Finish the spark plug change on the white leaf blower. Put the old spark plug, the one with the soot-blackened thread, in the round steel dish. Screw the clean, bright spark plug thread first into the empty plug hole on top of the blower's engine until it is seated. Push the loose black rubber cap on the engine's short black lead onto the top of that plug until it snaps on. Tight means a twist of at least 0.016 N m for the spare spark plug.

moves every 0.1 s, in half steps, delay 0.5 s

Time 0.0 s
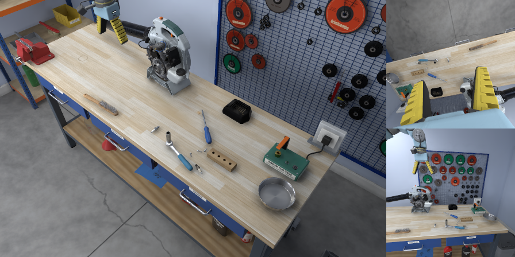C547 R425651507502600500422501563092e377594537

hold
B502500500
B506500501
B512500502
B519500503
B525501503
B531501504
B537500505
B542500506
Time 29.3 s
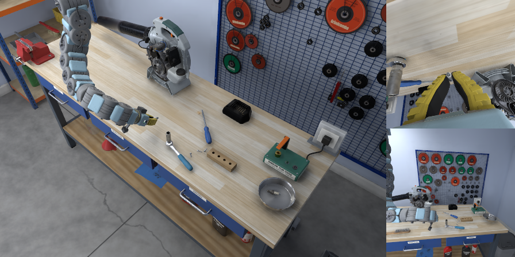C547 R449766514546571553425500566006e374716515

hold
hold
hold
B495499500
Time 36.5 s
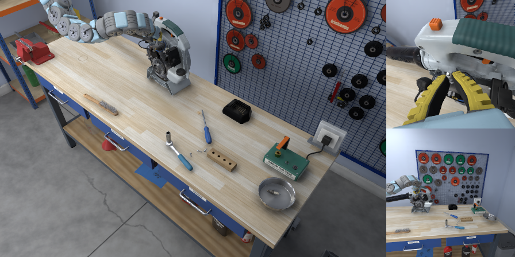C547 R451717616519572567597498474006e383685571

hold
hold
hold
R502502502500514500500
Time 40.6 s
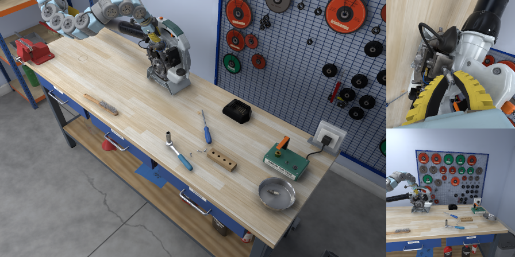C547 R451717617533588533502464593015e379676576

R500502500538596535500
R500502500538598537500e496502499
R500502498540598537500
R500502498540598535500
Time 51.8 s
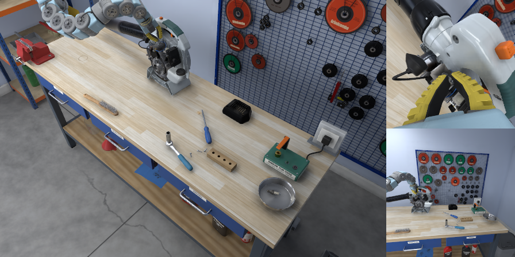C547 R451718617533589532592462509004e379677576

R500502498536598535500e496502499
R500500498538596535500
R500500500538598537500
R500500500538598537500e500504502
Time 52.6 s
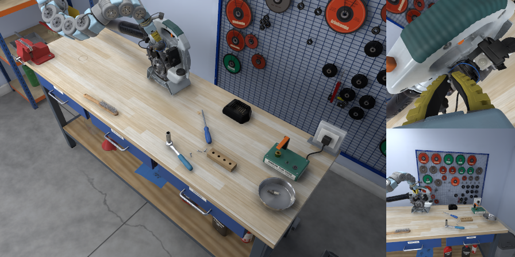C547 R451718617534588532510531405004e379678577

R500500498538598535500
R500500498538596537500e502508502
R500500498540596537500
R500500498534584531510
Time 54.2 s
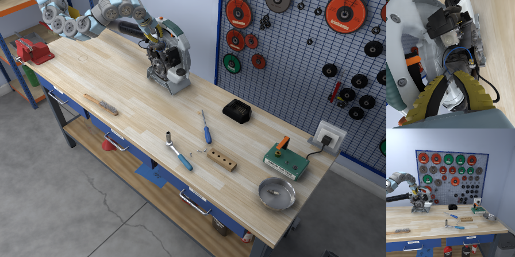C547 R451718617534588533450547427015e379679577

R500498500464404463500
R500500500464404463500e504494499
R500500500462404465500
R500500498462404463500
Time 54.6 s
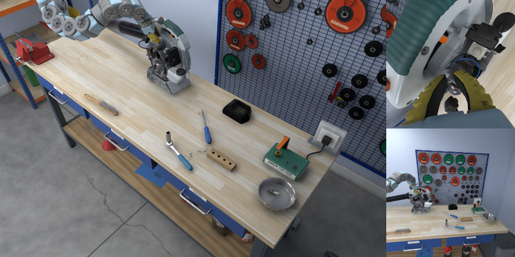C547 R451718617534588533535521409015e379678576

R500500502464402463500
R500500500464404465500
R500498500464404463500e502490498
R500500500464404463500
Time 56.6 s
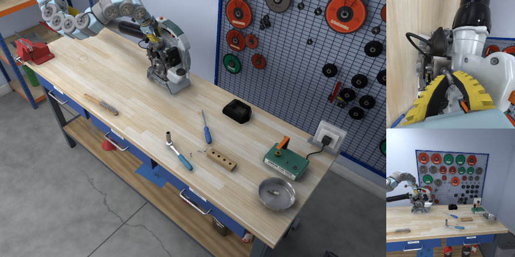C547 R451717617533588533539456581006e379677576

R500500500538596535500
R500500498540598535500
R500500498540598535500
R500502498538598535500e496500498
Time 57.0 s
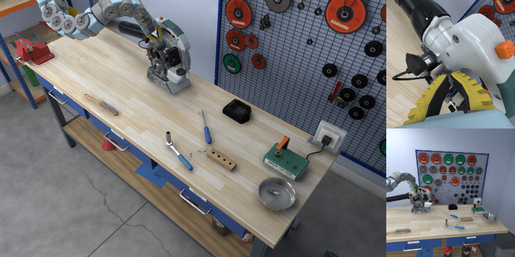C547 R451718617533589532590460518004e379676576

R500502500538598535500
R500500500538596537500
R500500498538596537500
R500502498538596537500
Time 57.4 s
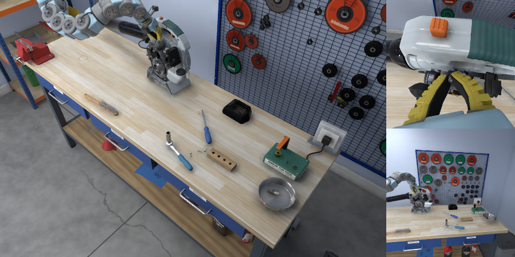C547 R451717617533588533577496436003e379678576

R500500500538596537500e500502500
R500500500538598537500
R500500500538598535500
R500500498538598533500e496506499
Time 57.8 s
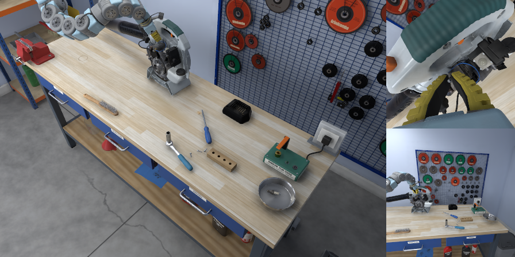C547 R451718617534588533510531406004e379678576

R500502498538596535500
R500500500538596537500
R500500498540598537500e504508502
R500500498534584531510
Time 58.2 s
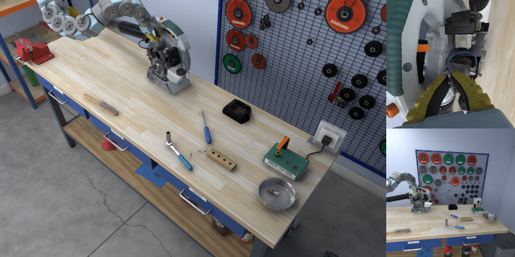C547 R451717617534588532437547438003e379679577

R500500498507516505508
R500500498481442477500
R500500502468408466500
R500502502464404463500e495492493
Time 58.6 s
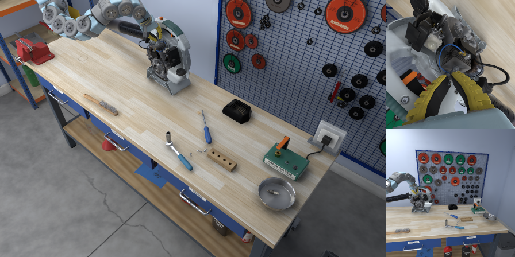C547 R451718617533589531406535501004e380680578

R500502500464404463500
R498500500464404463500
R500498500464404463500
R502500500464404465500e501490494
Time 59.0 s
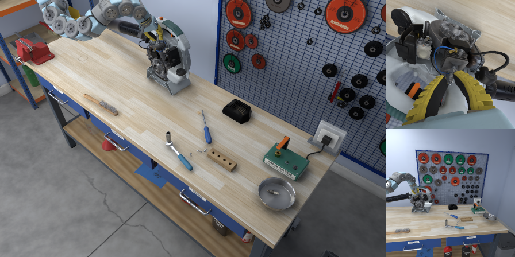C547 R451718617534588532407537495015e379680578

R502500500464404465500
R500500500464402463500
R500500500464402463500
R500498500464404463500e501492496
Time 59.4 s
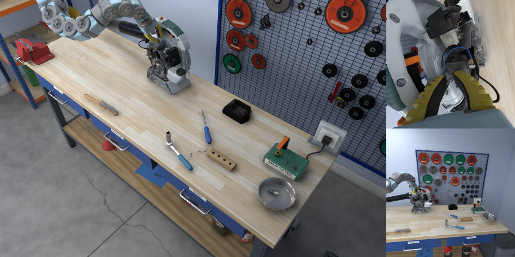C547 R451718617534588533450547427015e378679577

R500498502464404463500
R500500500462404463500
R500500500462402463500
R500500498464404463500e501494496
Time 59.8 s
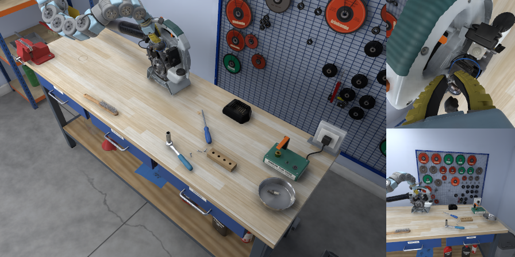C547 R451718617533588534526526407015e379678576

R500500498464404463500
R500502500462404463500
R499500504462402463500
R500500502464404465500e502494498
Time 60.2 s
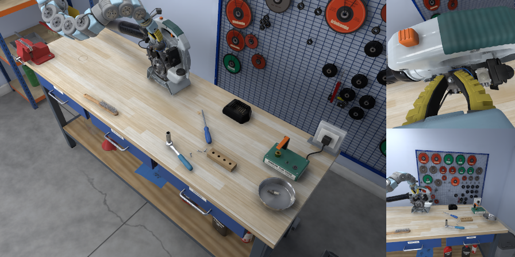C547 R451718617533588534584488448015e379678576

R500500500464404465500
R500500500464404463500
R500500500464404463500
R500500498466410465500e499496496
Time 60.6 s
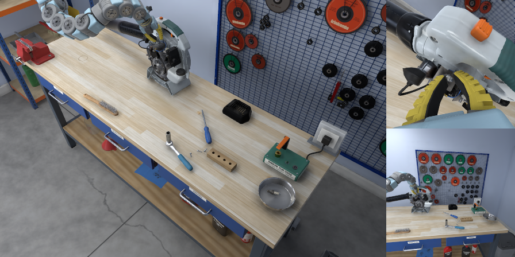C547 R451718617533588533584456533015e379677576

R500500500478444479500
R500500500493480493500
R500500500
hold
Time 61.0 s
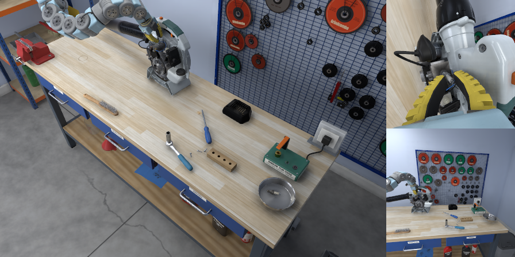C547 R451718617533588533534456583015e379677576

R500500500502508502485
R500500500514542514500
R500500502528578530500e500496500
R500500500536594537500
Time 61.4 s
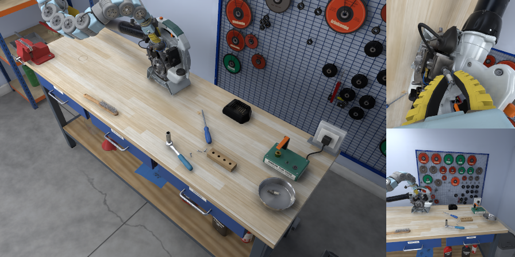C547 R452718617533589533497466594015e379676576

R500502500538596537500
R500502500538596535500
R500502500536598535500e496500499
R500500500538598537500
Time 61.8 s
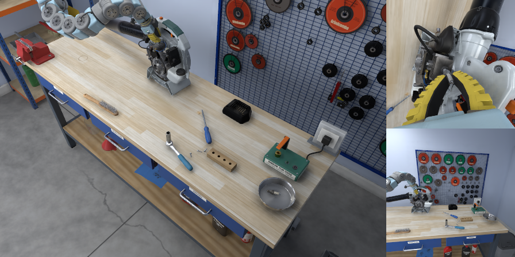C547 R451718617533589532521460589006e379676576

R500500500540596537500
R500500498540596535500
R500500498538598535500e496506499
R500500498538598535500
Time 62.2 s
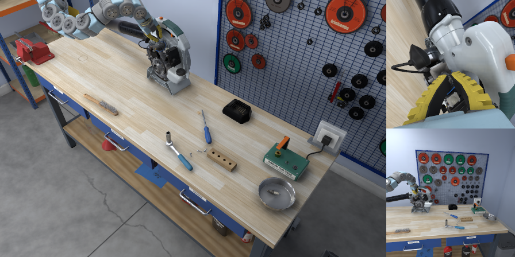C547 R451718617534589532586457528004e379676576

R500500500538596535500e496500498
R500500500538596535500
R500500500538598537500
R500500498538598537500
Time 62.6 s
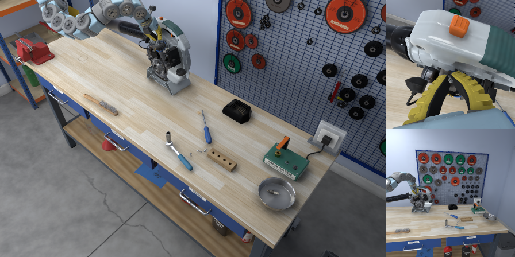C547 R451718617533588533590482460003e379677576

R500500498538596537500e498500498
R500500498538596537500
R500500498538598535500
R500500498538598535500
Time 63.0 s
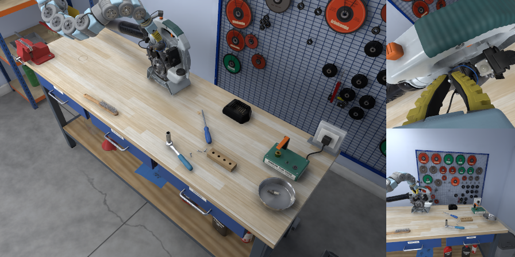C547 R451718617534588533539519410003e378678576

R500500498540598535500e498506498
R500500498538598535500
R500500500538596535500
R500500498540596537500e502508502
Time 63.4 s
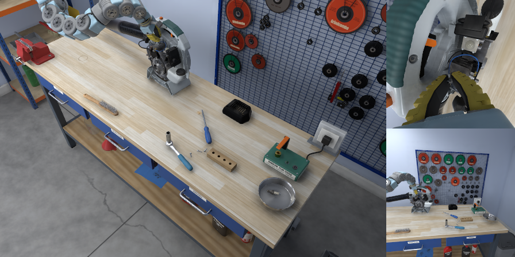C547 R451718617533589532462544418004e379678577

R500500498534584531510
R500500498507516505508
R500500498481442477500
R500500502468410466500e495492491
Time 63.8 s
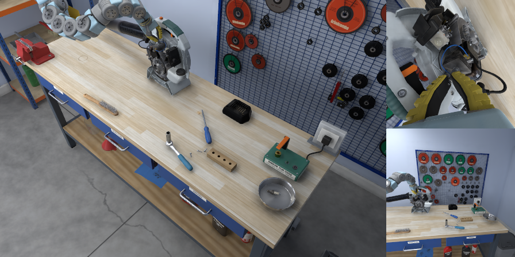C547 R451718617534589531408538491004e379680578

R498502502464404463500
R500500502464402463500
R500500500464404463500
R502500500464404463500e501492496
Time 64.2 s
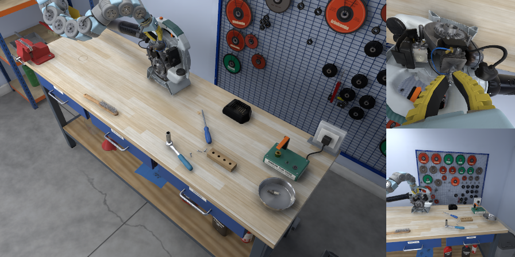C547 R452718617534588532406534505015e379680578

R500500500464404463500
R502498500464404463500
R500500500464404463500
R500500500462404463500e500492498
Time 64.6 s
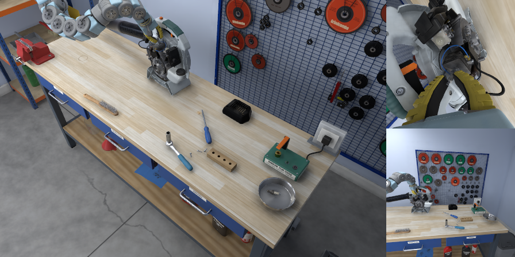C547 R451718617534588533434547441015e379679577

R498500500462404463500
R500500500464402465500
R500500500464402465500
R500500500462404463500e500494498
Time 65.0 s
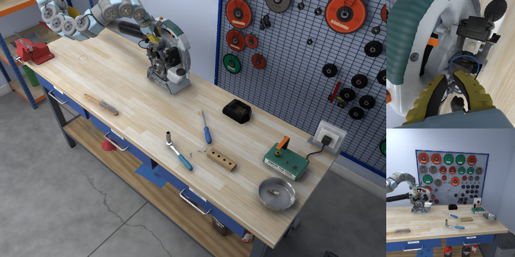C547 R451718617534588534506534406015e378678576

R498500500462404463500
R500500502464404463500
R500500502464404463500
R500500500464404463500e500496498
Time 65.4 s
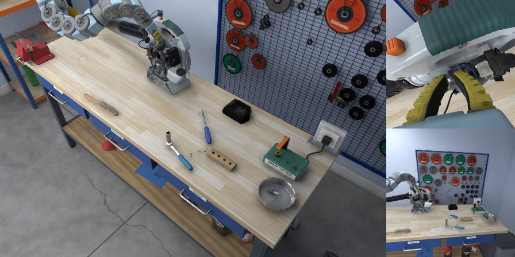C547 R451718617533588534574498433015e379678576

R500500500464404463500
R500500500462402463500
R498500502462402465500
R500500500464404465500e502496498
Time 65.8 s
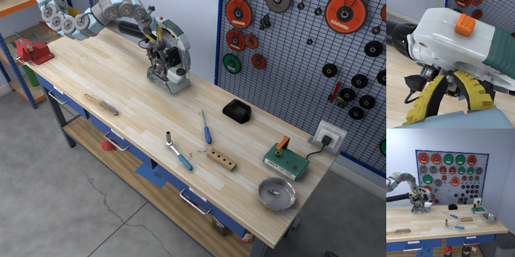C547 R451718617533588534593464504015e379677576

R500500500468412466500
R500500500479444477500
hold
hold
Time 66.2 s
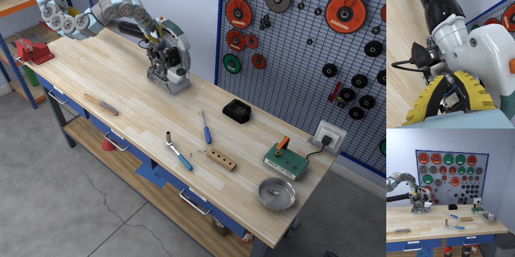C547 R451718617533589533542455579015e379677576

hold
R500500500516540516485e500496498
R500500500530582532500
R500500500536596537500
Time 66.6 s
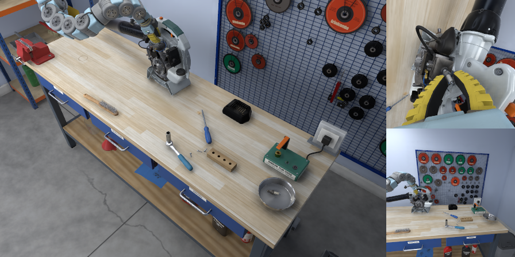C547 R451718617533589533498466594015e378677576

R500500498536596535500e498500500
R500502500538596537500
R498502500538596537500
R498502500536598537500
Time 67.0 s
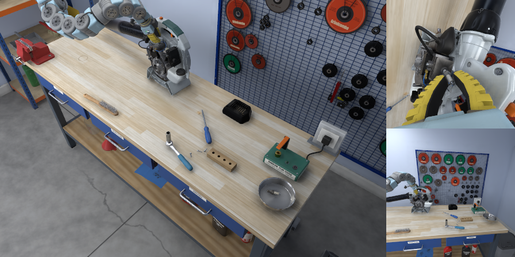C547 R451718617533589533520459589011e379676576

R498502500538598537500e496498498
R498500500540598535500
R498500500540596535500
R498502500538596535500
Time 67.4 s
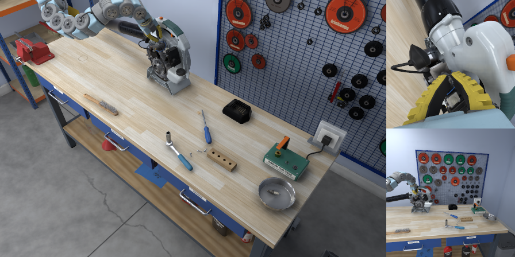C547 R451718617533588533582456537004e379677576

R498502500538598537500
R498502500538598537500e496498498
R498502500538596537500
R498502500538596537500
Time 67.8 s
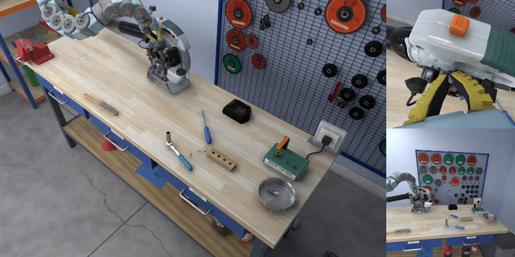C547 R451718617533588533590481460003e379677576

R498502500538598537500
R498502500538598535500
R498500500540598535500e498504498
R498500500540598535500
